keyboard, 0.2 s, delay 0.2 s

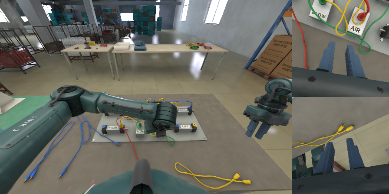R 460 386 221, -10 94 -33, 96 0 -28, 24. L 46 416 264, -6 93 36, 99 0 16, 21. Base. Head -2 39. Camera 585, 0 63 78, 100 0 0

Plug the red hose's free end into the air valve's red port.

L> a17 f4 s36 k7 q3 l2
